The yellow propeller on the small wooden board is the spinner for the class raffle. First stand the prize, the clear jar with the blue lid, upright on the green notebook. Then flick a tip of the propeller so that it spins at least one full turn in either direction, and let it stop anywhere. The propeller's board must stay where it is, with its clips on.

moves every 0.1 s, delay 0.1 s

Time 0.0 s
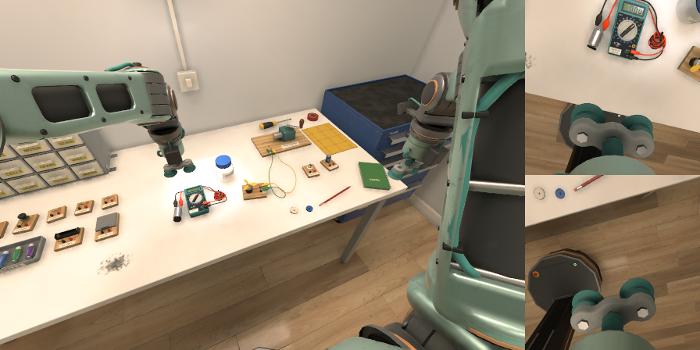C545 R581595344500600499592500538040e539499294 L444603354500600500592500539040e436523279

hold
R493501503500504500500 L496500496
R483503509500509501500 L489500491
R470505516501513501500 L479500485
R459507522501515501500 L470500479
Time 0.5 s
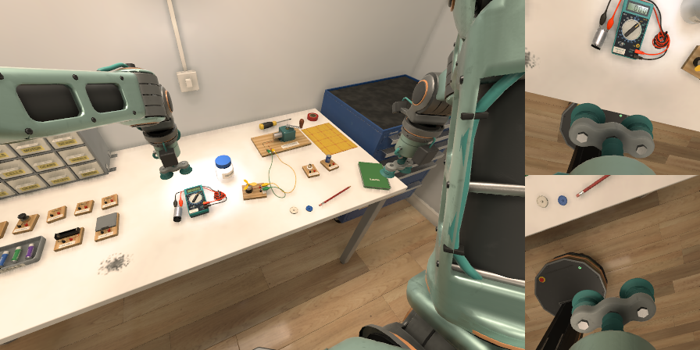C545 R577596346499600499595501532040e538499294 L442603352500600500592500539040e434522278

R452508525501515502500 L467500476
R451508525501514502500 L469499477
R451509525501514502500 L475499481
R452509525501514502500 L483499486
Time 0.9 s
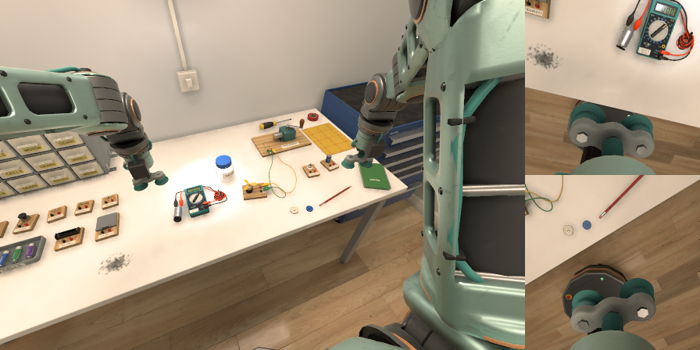C545 R559599356498600501599502511040e535501296 L429603343500600500592500539040e426516271

R452508526501514502500 L490500492
R452508527501514502500
R452509526501514502500
R452509526501514502500
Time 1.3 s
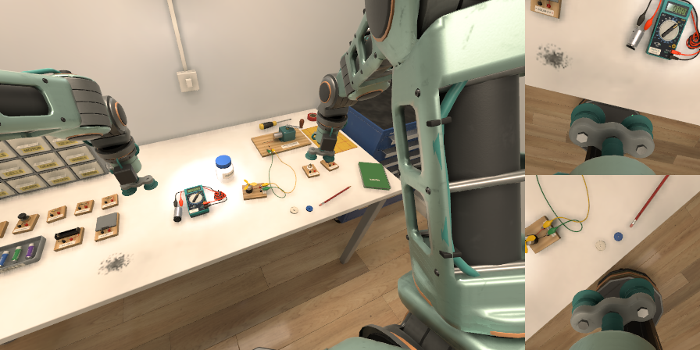C545 R535604368497600502599504487040e531505302 L424603339500600500592500539040e422514268

R452508526501515502500
R452508526501514502500
R452509526501514502500
R451509526501515502500
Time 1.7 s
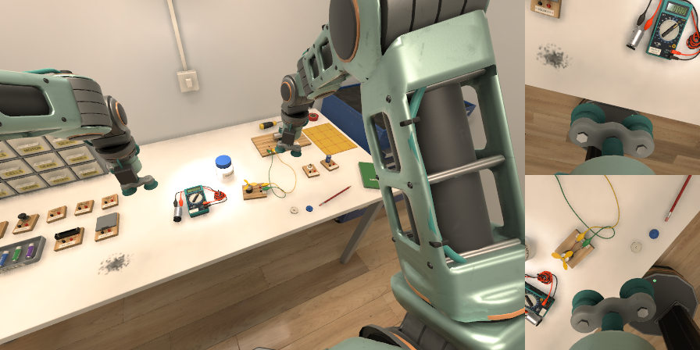C545 R514608379495600503594506467040e527512309 L424603339500600500592500539040e422514268

R452508526501515502500
R453508526501514502500
R452509526501514502500
R453509526501514502500
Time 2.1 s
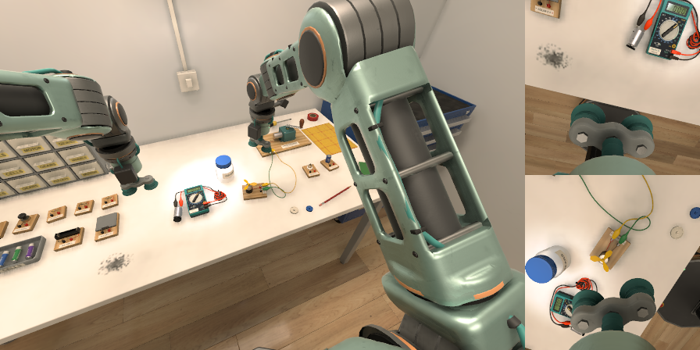C545 R496611389495600505586507450040e522522318 L424603339500600500592500539040e422514268

R453509526502515502500
R453510526502515502500
R456515524501514502500
R461524522501514502500
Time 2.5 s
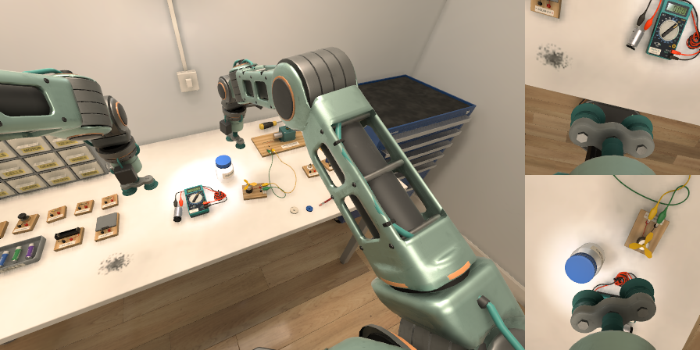C545 R473616401494600508571510431040e516538327 L424603339500600500592500539040e423514268

R473527516501514502500
R487525508501514501500
R496516503501511501500
hold
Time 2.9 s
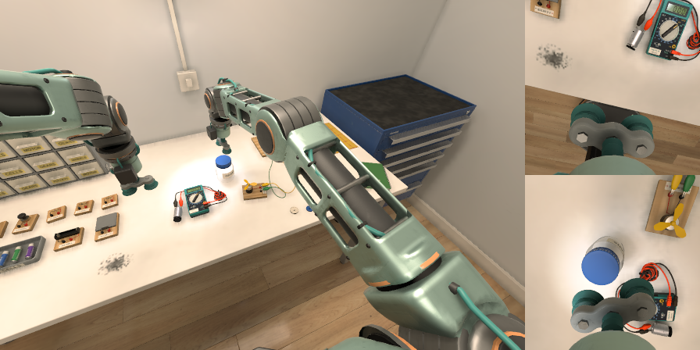C545 R463626406494599509555511417040e509557332 L424603339500600500592500539040e423514268

R500501500
hold
R501500500500500500460
R501505500
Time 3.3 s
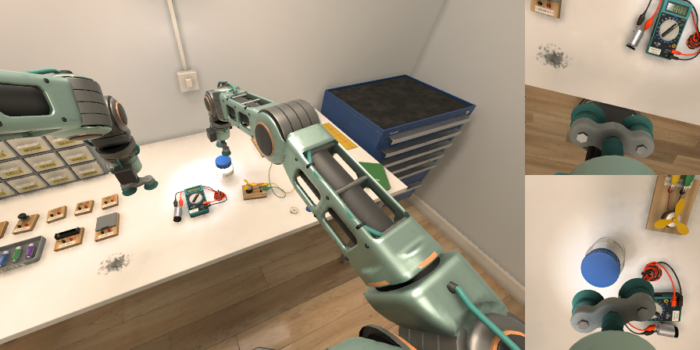C545 R463627406493599510553512416040e509559332 L424603339500600500592500539040e422514268

R501514500
R501525499499500499500
R501534499
R500534499499500499500
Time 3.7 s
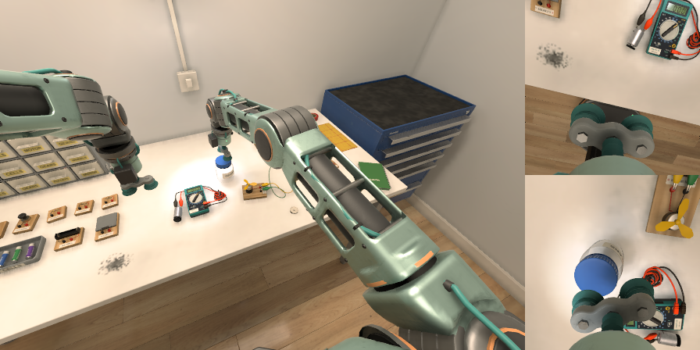C545 R463635406494599509553511416000e508562333 L424603339500600500592500539040e422514268

R500527500499500499500
R500520499
R500514499
R500508500
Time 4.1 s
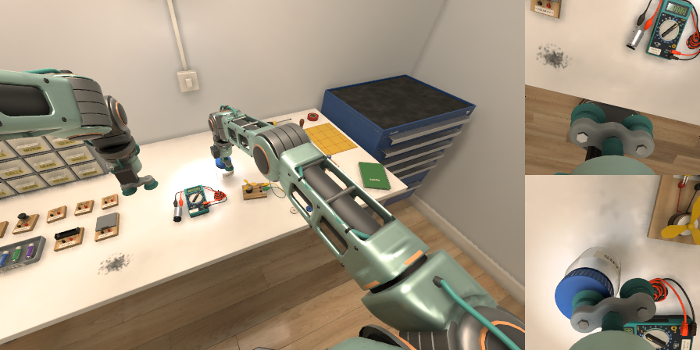C545 R463646405495600508553509416000e508571334 L424603339500600500592500539040e422514268

R500504500
hold
R500504500498500499500
hold
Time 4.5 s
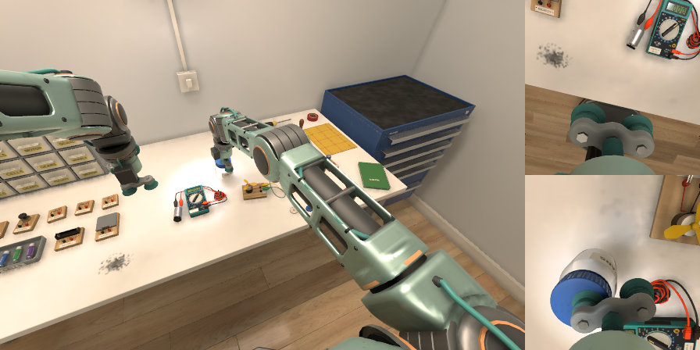C545 R463647406494599510553511416000e507572335 L424603339500600500592500539040e422514268

hold
R501502499
R501496499
R502489499
R506480497
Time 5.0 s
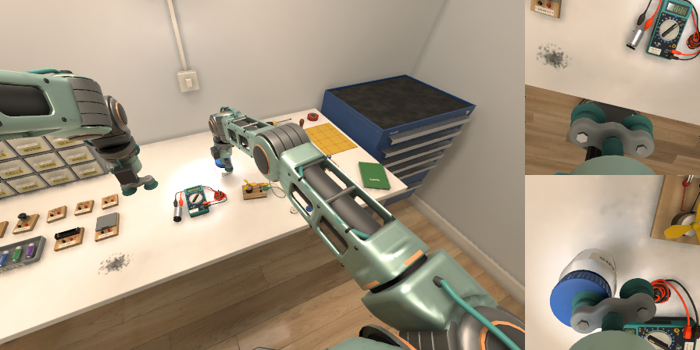C545 R463646406494599509553511416000e508571334 L424603339500600500592500539040e423514268

R509476494
R510479494
R509487496
R505494498
